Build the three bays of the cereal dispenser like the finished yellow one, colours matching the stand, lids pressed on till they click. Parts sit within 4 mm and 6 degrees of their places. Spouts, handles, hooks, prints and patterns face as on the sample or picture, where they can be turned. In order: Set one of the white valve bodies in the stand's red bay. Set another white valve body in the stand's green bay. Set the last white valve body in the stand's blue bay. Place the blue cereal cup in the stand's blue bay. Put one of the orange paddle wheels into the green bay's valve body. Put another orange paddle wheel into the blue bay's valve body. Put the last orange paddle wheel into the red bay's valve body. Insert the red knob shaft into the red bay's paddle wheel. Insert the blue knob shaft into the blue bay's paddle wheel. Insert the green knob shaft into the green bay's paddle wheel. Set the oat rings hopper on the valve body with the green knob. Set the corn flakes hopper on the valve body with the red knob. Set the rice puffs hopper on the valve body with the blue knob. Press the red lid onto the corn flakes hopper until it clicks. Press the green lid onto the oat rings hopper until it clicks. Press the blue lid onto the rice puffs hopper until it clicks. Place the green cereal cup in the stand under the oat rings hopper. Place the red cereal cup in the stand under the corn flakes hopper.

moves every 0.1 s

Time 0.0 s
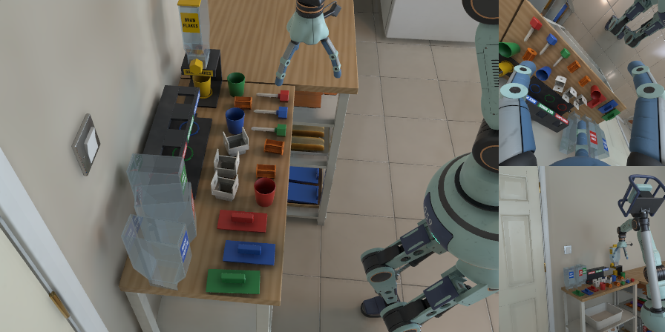C550 R529687488499600500519500402142t500418647i571541647m429541647e604611446

hold
R500497500
R500490500e500490500
R499481500e500480500
R498475500e500474501
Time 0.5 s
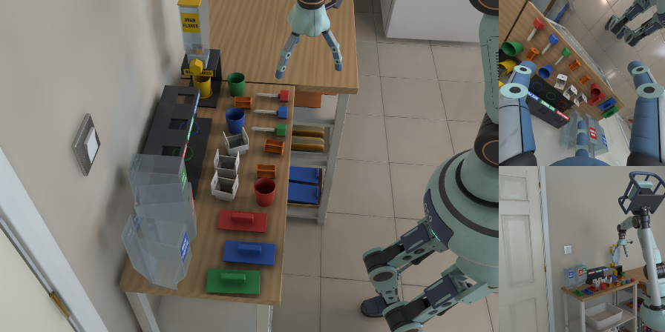C550 R529681488499600500519500402142t500418647i571541647m429541647e604607446

R498475500500500500500e501475501
R500475500e501475500
R501481500e500476501
R501490500e499476502
R501498500
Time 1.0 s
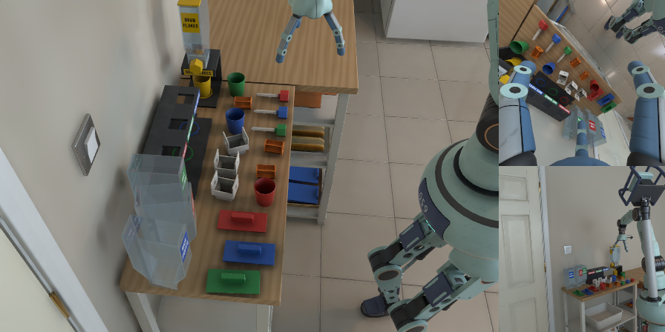C550 R529670488498600500519500402142t500418647i571541647m429541647e604594446

hold
hold
R502496500500500500500
R499498500
B502499498
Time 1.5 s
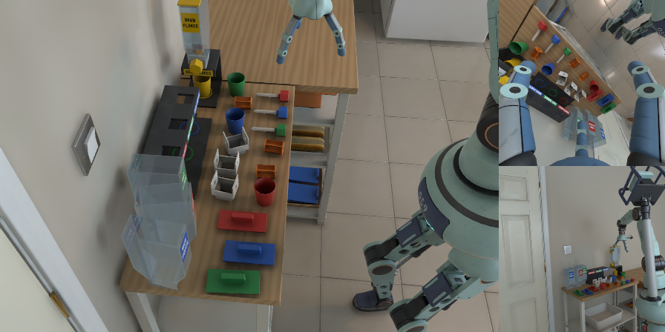C550 R529671488499600500519500402142t500418647i571541647m429541647e604593446

B510494487
B521487470
B532479454
B541473443
B545470438
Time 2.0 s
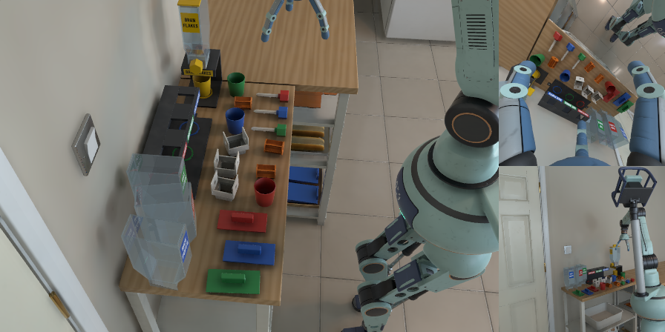C550 R523671507499600500506500400142t500418647i571541647m429541647e591593456

B543471440
B536475449
B525483463
B513492481
hold
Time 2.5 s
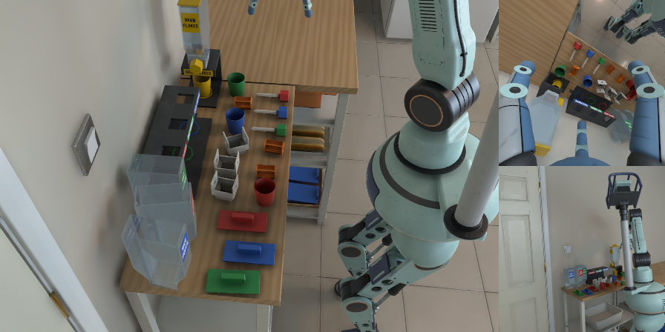C550 R516672533500600500489500401142t500418647i571541647m429541647e576593471

R503498497
hold
hold
hold
hold
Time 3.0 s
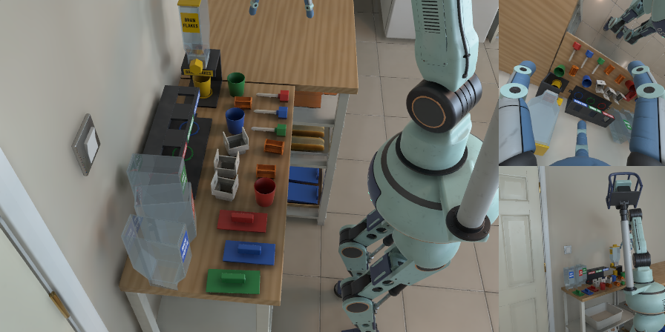C550 R517671532500600500490500401142t500418647i571541647m429541647e577593470

hold
hold
hold
R497505496500503500500t500507500i494497500m506497500
R493511491500506500500t500512500i490494500m510494500
R490516487499509499500t500511500i490494500m510494500
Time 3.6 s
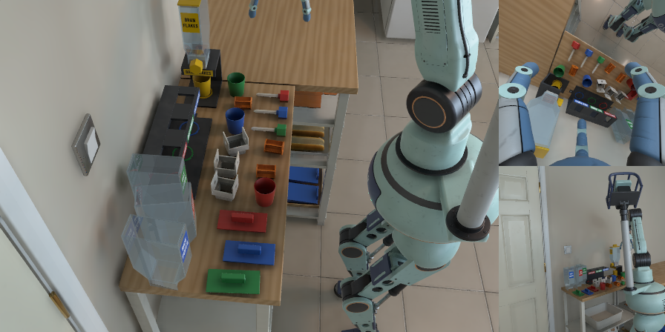C550 R516673531500600500487500401139t500422647i567539647m433539647e576593470

R489518486499512499500t500509499i491495499m509495499
R487521484499513499500t500506500i491495500m509495500
R487523481499514499500t500505500i490495500m510495500
R485525479499514499500t500505500i490494500m510494500
R484526478499514499500t500507500i490494500m510494500
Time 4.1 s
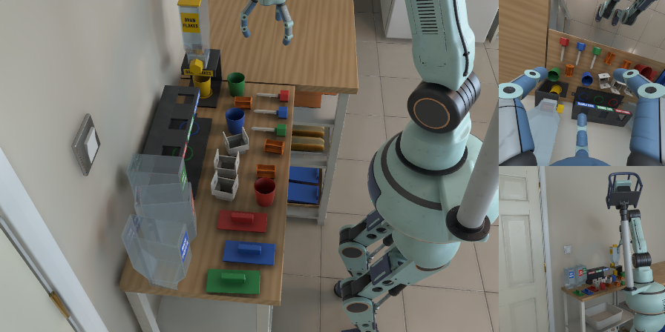C550 R509686521502600498461499408104t500436647i550529647m450529647e571595470

R484528477499514499500t500508500i490494500m510494500
R483529477499514499500t500508500i490494500m510494500
R483528477499514499500t500508500i496498500m504498500
R483529476499515500500t500508500i496497500m504497500
R484529477499514500500t500509500i497498500m503498500
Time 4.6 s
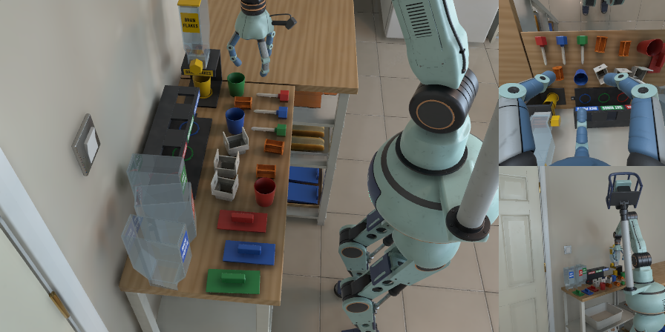C550 R499702507503600496437499422079t500449647i540523647m460523647e563598471

R485529478499514499500t500502500i499499500m501499500
R485529479499514499500t500507499i489494498m511494498
R485530480499514499500t500505500i499499500m502499500
R486531481499514499500t500508499i491495498m509495498
R488531482499514500500t500502500i503502500m496502500
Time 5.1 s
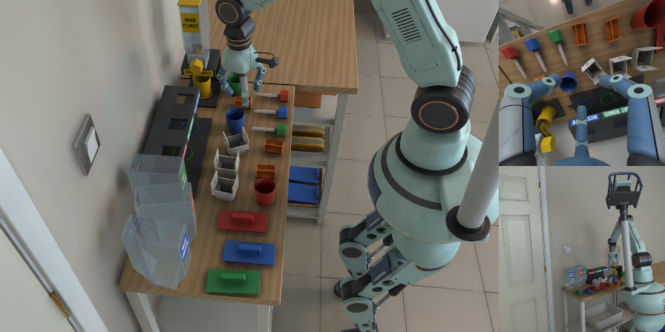C550 R491718496504600493419499442062t500458646i533519646m467519646e552605471

R490533484499514500500
R492533487499513499500i505503501m495503501
R493530490499512499500
R495526492500510500500
R497519496500507500500
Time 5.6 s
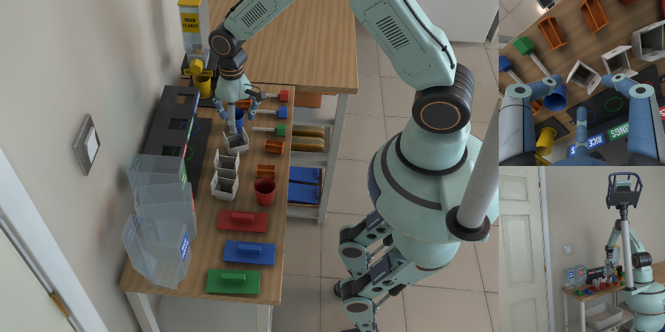C550 R487735489504600491407500463067t500459646i536521647m464521646e542612472

R499513498500505500500
hold
R500501500
hold
hold
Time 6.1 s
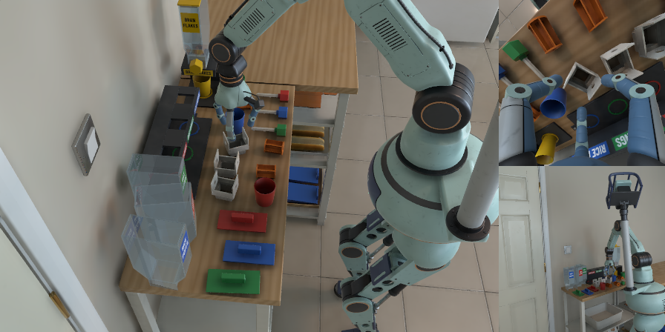C550 R486739488504600491406500467067t500459646i536521647m464521647e540614473

R501511500499500501500
R502521499
R501526499
R500526500
R500522500
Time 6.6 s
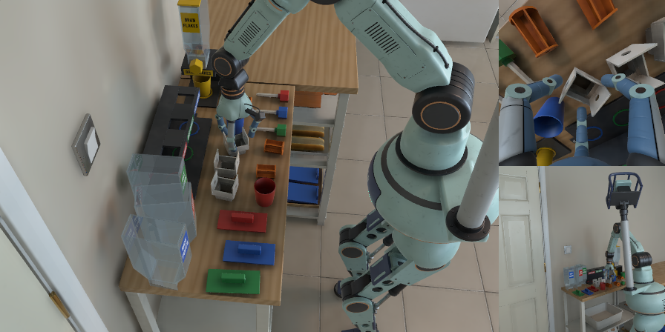C550 R487751488503599490406499467067t500459646i536521647m464521647e535619475

R500514500
R501507500
hold
R500500500
hold
Rt500505500i495497500m505497500
Rt500501500i498499500m502499500
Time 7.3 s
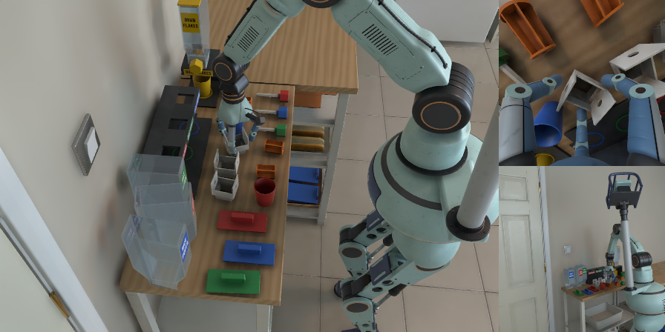C550 R487753488503599490406499467065t500459646i535520647m464520647e534622475

Rt500505499i492496498m507496498
Rt500504500i496498500m504498500
Ri496498500m504498500
Rt500503501i502501501m499501501
Rt500504500
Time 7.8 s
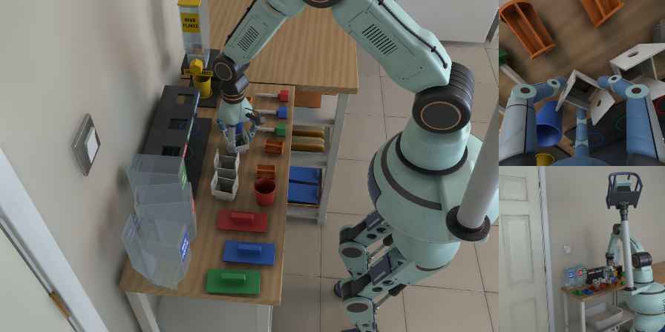C550 R487753488503599490406499467055t500466647i532518647m468518647e534622475

Rt500504500
Rt500503499i494497499m505497499
Rt500507498i487493497m512493497
Rt500501500i496498500m504498500
Rt500504500i496498499m505498499
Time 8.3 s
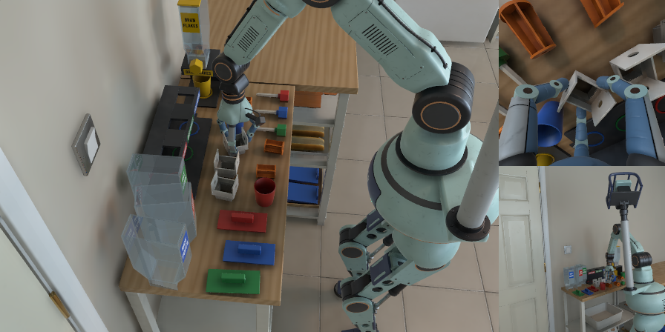C550 R487753488503599490406499467051t500469646i530517647m469517647e534622475

Rt500509498i489495497m511495497
Rt500513496i483491494m517491494
R500499500
R500490500
R498480499500501500500t500510496m516492494
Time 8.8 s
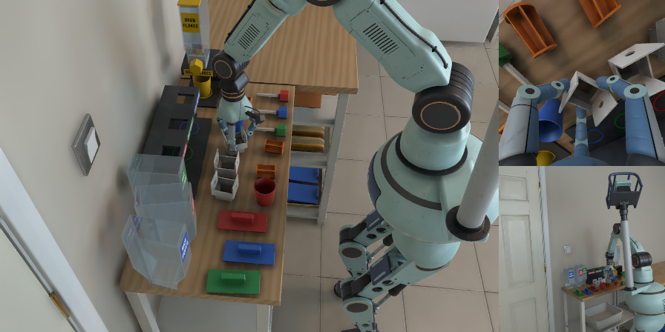C550 R487750488503599490406499467048t500472646i529516646m470516646e535621475

R493469495500504500500i485492494m516493494
R486461491500506500500t500509497
R480459487500508500500
R475461484500509500500i483493494m516493494
R472465480499510500500
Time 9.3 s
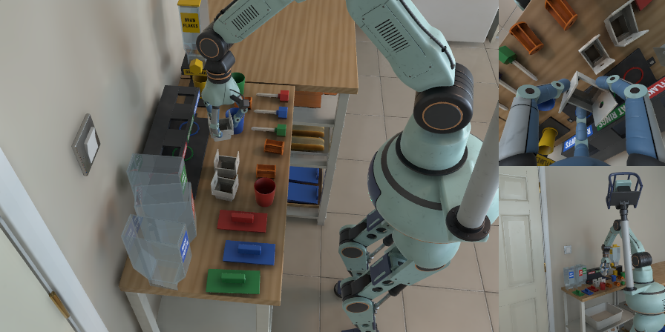C550 R477730482501599490402499481047t500472646i529516646m471516646e540613469

R470466477499510500500
R469469475500510500500
R467472473500510500500
R465478472500510500500
R464484472500509500500
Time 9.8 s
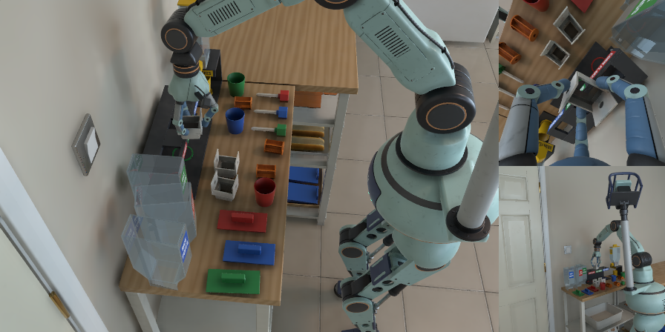C550 R459714467499599490400499500047t500472646i529516646m471516646e538614462

R465494475499508500500
R469505479499507501500t500510496m517494494
R478512487500506501500
R488512494500504501500
R495507499
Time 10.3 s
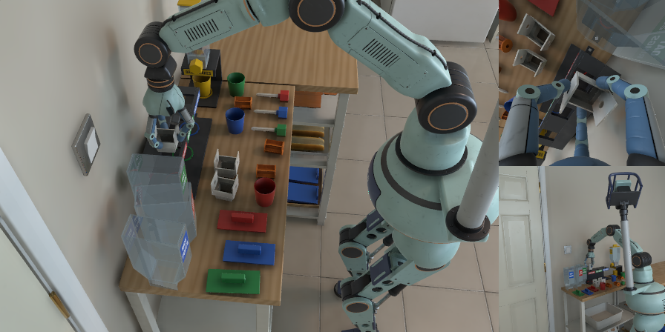C550 R446718459498599489401499510047t500472645i529516646m471516646e529624459

R499502500
hold
hold
R503505499501500500500t500509497i482494494
R505511498503500500500
